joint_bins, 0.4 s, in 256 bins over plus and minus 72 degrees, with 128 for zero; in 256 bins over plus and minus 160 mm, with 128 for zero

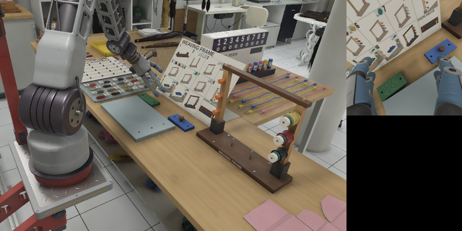R joints -43 28 121 -83 37 -122, 775 263 140, 66 -21 -72, -47 -86 -18, 126, tips 19 -74 147, 18 75 147, -18 74 146, -18 -74 147. Torso joints 440. Base. Camera 119 -678 648, 54 67 -51, 81 -59 8

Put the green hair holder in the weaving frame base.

129 140 117 122 107 90 255 128 128 128 128 128 128 128 128 128 128 128 128 128 128 128 128
